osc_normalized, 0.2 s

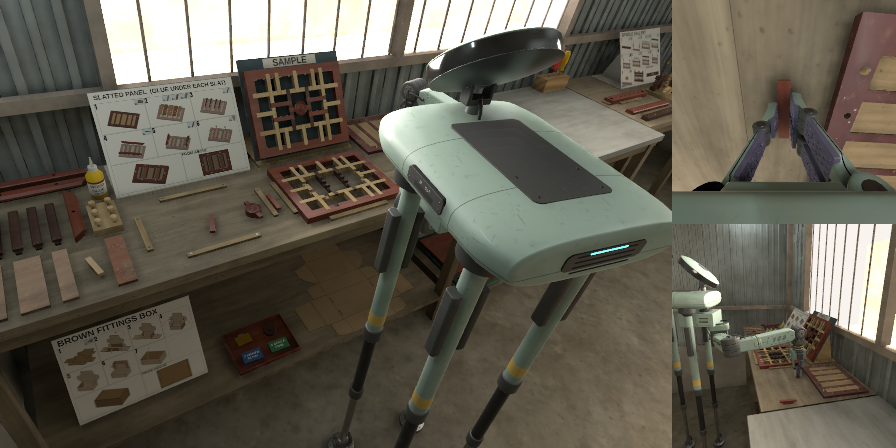R 716 -220 24, 0 0 -100, 97 23 0, 13. Base. Camera -547 612 861, 70 -34 -63, -35 -93 11

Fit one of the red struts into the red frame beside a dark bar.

[-0.004, 0.009, 0.121, 0.000, 0.000, 0.000, 1.00, 0.000, 0.000, 0.000]
